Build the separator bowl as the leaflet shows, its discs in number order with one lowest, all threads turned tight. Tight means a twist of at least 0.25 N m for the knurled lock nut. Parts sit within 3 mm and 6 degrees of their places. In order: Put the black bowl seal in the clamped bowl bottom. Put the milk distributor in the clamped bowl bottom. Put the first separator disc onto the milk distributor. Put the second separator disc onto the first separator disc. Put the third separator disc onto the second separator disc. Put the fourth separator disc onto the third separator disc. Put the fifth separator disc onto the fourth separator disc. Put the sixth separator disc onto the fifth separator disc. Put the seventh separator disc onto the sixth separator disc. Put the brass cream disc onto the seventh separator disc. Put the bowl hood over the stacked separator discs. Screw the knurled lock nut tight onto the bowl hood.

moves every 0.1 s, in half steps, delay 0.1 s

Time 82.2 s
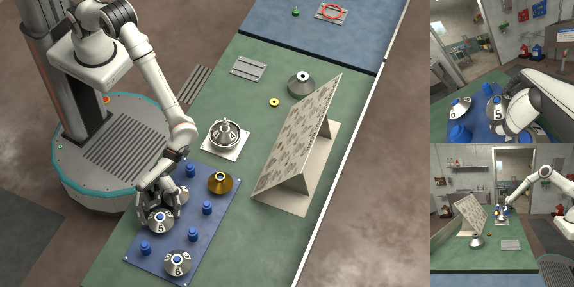C555 R444900456518565426403497474054t521515677i521618678m509562591r486559581l469558574e414797577

R502404507500498500500m500502498r499502498l500501498
R506394515500492500500t501510500i501491500
R512396527500486500500t501508500i501492500r500502499
R523412546500482500500t500506500i500494500m500500501r500501500l501500501
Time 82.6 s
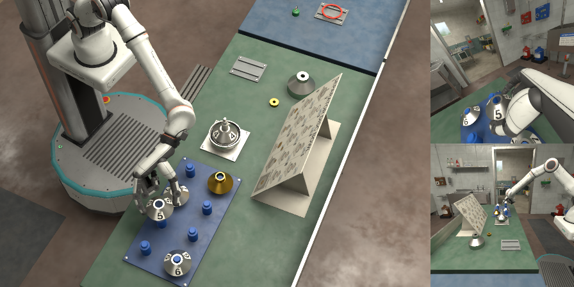C555 R446879459522565427405498469055t521515677i521618678m509564589r486560580l469559572e407785586

R535434565500478500500m500500502r500500501l501499502
R546462578500476500500t500508500i500492500
R551484585499474502500t501509500i501491500m500501500l501500500
R553498589500474500500i501490500m500500499r500501499l500501499
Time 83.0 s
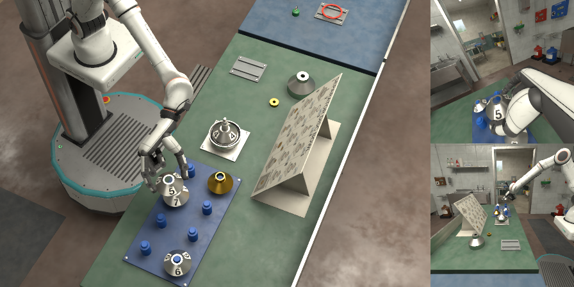C555 R456870475534565432412497452055t521515677i521618678m509564591r486560581l469559573e402775599

R551500590500474500500t501510500m500500498
R550498589500472500500
R553500589501472498500i501490499r499500499
R553500589501474498500t500511499i501489499
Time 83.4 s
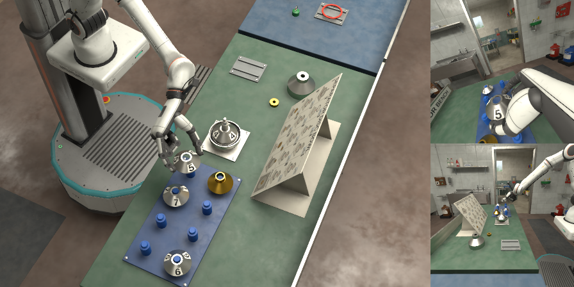C555 R468870495547565440423497436055t521515677i521618678m509564589r486561580l469560573e398770610

R553500589501474498500
R553500589501472498500
R553500589500472500500t501509500i501492500
R553500589500474500500t501507500i500493500
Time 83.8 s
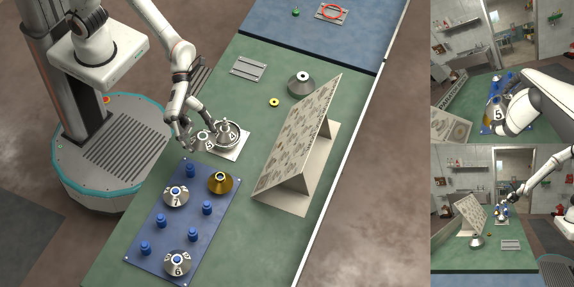C555 R481870515558564450437496422055t521515677i522618678m509564589r485561580l469560572e394767617

R554498587501480498500t501506500i500494500m500500502r500500501l501499501
R552504583503486500500m500500503r500499502l501499502
R547516577503490500500t500508500i500493500
R536538555i500492500m500500499r500500499l501500500
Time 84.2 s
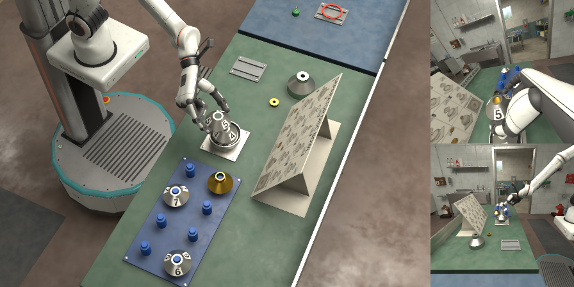C555 R492871534563565457446497416055t521514677i521618678m509564592r485560582l469559574e395767622

R521566529i501491500r500501498
R507578511t501509500i501490500l500501499
R500566503t501510500
R497540500m500500499l500500499
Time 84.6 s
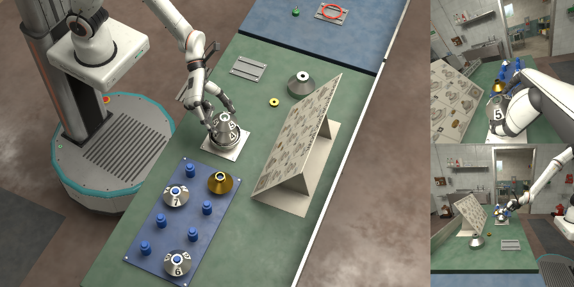C555 R495886538564565458447497415055t521515677i521618678m509564590r486561580l469559573e405771619

R497516500t501511499i501490499
Ri501489499r500501499
hold
Rt500509500i500490500
